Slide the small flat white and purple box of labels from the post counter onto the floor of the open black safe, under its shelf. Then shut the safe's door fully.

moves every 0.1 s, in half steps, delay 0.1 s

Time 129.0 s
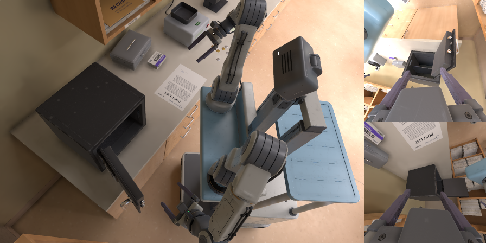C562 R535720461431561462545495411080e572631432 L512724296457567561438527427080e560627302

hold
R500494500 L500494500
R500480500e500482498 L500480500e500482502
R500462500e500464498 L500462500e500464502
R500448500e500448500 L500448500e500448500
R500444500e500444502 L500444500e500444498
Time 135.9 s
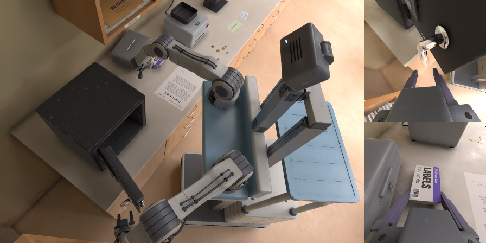C562 R486804517534569564588500453074e500700452 L466789285485581557596500526040e502671268

R500498500500500500496
R500492500
R500482498
R499468496
R497462494
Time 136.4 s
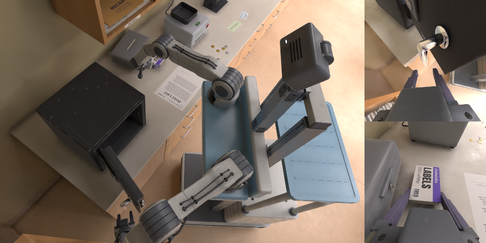C562 R486803517534569563588500453074e500699452 L466789285485581557596500526040e502671268

R495466493
R497476492
hold
hold
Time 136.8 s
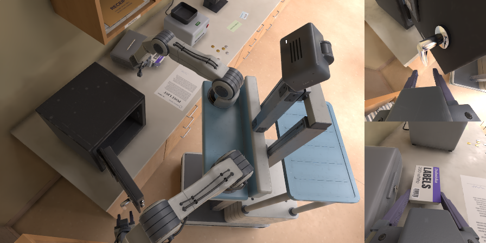C562 R486798516534569563588500453074e499694452 L466789285485581557596500526040e502671268

R500496500
hold
hold
R511500490
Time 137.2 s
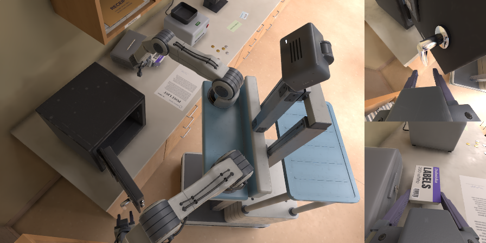C562 R486797515534569563588500453074e499693451 L466789285485581557596500526040e502671268

R523500476500502500500
R547498451
R570496429
R588494410
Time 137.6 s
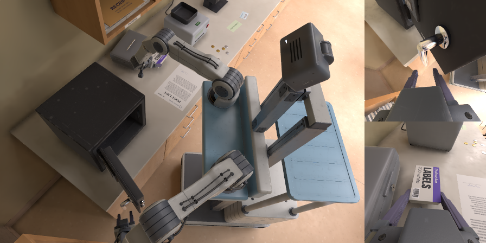C562 R490797511534569563588500452074e499688450 L466789285485581557596500526040e502671268

R599494402
R602494400
R606494399
R606492397
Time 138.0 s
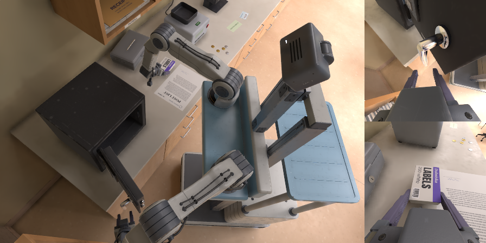C562 R506796495534569563588500452074e498680446 L466789285485581557596500526040e502671268

R604492398
R602492396
R600492394500500500500
R595492391500498500500
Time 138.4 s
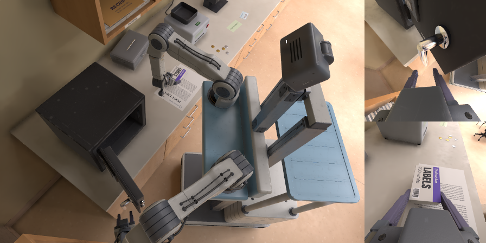C562 R520795481534569563588500452074e496677441 L466789285485581557596500526040e502671268

R588492386500494500500
R577494381500488500500
R563494377500482500500
R541494379500476498500
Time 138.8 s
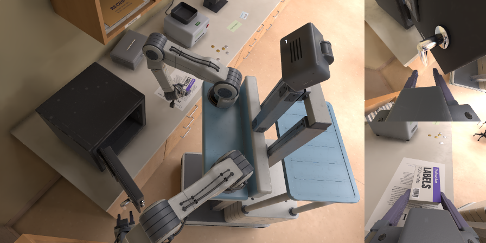C562 R535794462532569565590500456074e490681428 L466789285485581557596500526040e502671268

R517496382500470498500
R490496388500462500500
R466500394498456500500
R449500400498452500500
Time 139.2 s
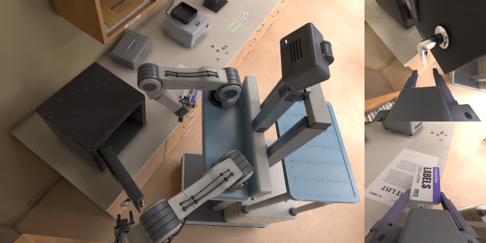C562 R539793443521569569596500471074e487687392 L466789285485581557596500526040e502671268

R435502404498452500500
R427502406500450500500
R423502406500450500500
R419502407500450500500
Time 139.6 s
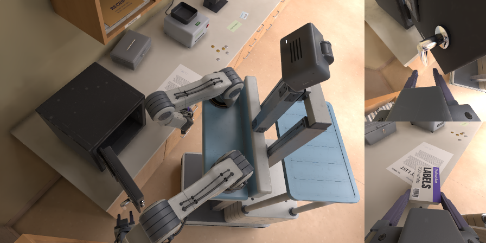C562 R530793427502569572600500498074e499684362 L466789285485581557596500526040e502671268

R419502405500450500500
R416500399500450500500
R417500393500448500500
R416500385500448500500
